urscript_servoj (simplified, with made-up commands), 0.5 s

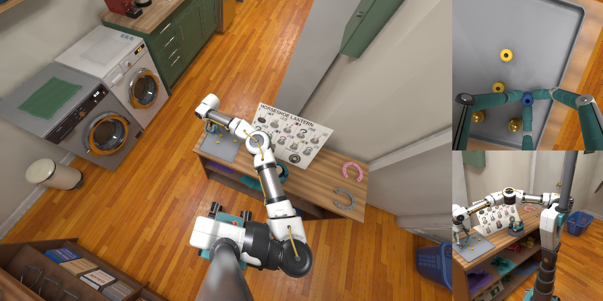R joints 95 -20 -111 50 107 -75 0, 610 238 36, 0 0 -100, 40 92 0, 14, tips 0 -14 199, 12 6 199, -11 6 199. Torso joints 370. Base. Camera 61 15 1013, 40 10 -91, 25 -97 0
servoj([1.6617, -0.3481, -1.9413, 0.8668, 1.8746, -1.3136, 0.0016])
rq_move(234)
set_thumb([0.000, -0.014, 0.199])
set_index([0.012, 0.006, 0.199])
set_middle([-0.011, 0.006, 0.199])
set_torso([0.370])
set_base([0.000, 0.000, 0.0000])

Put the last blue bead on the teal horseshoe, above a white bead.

servoj([1.9135, -0.0195, -1.9124, 1.4067, 1.9501, -1.2972, 0.1549])
rq_move(255)
set_thumb([0.000, -0.009, 0.197])
set_index([0.005, 0.002, 0.196])
set_middle([-0.002, 0.001, 0.196])
set_base([0.000, 0.000, 0.0001])
